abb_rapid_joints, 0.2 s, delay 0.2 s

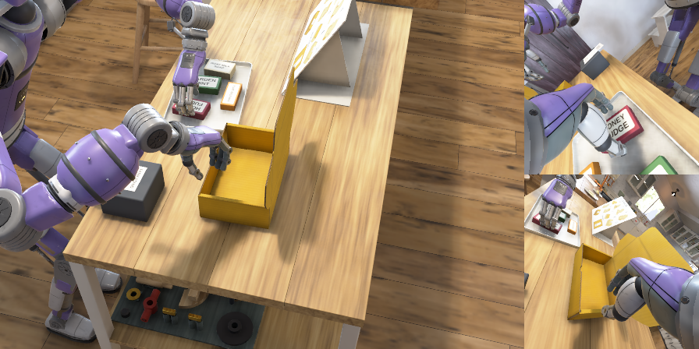R joints 94 51 -52 109 80 -68 -14, 541 -128 161, 16 1 -99, 47 88 9, 29, tips 15 25 124, 21 69 125, 4 69 125, -12 69 122. L joints 72 76 -55 122 103 -59 -62, 379 210 40, 10 -1 -100, 7 100 0, 71, tips 15 -3 125, 21 -90 126, 4 -90 125, -12 -90 122. Torso joints 370. Base. Camera 863 -976 1088, -16 67 -72, 97 24 1
T_ROB_R: MoveAbsJ [94.0,50.6,-52.0,108.5,80.1,-68.0,-14.0], vmax, fine, tool0;
T_ROB_R: g_MoveTo 28.8;
T_ROB_R: Set_thumb [15.1,25.1,124.5];
T_ROB_R: Set_index [20.9,68.7,125.0];
T_ROB_R: Set_middle [4.5,69.0,124.8];
T_ROB_R: Set_ring [-12.5,69.2,121.7];
T_ROB_L: MoveAbsJ [72.1,75.9,-55.0,121.9,103.3,-59.5,-62.1], vmax, fine, tool0;
T_ROB_L: g_MoveTo 71.4;
T_ROB_L: Set_thumb [14.6,-3.4,124.9];
T_ROB_L: Set_index [20.6,-89.6,125.8];
T_ROB_L: Set_middle [4.0,-89.8,125.3];
T_ROB_L: Set_ring [-12.4,-90.1,121.6];
Set_torso [369.7];
Set_base [0.0,0.0,0.0];

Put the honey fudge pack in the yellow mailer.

T_ROB_R: g_MoveTo 28.7;
T_ROB_R: Set_thumb [15.4,25.3,124.0];
T_ROB_R: Set_index [21.0,68.6,125.0];
T_ROB_R: Set_middle [4.5,69.2,125.0];
T_ROB_R: Set_ring [-12.7,68.6,121.7];
T_ROB_L: MoveAbsJ [69.9,75.0,-56.0,120.5,101.6,-57.5,-63.7], vmax, fine, tool0;
T_ROB_L: g_MoveTo 71.2;
T_ROB_L: Set_thumb [14.7,-3.5,124.9];
T_ROB_L: Set_index [20.5,-89.9,125.8];
T_ROB_L: Set_middle [4.2,-89.5,125.2];
T_ROB_L: Set_ring [-12.3,-90.6,121.1];
Set_base [0.1,0.1,0.0];
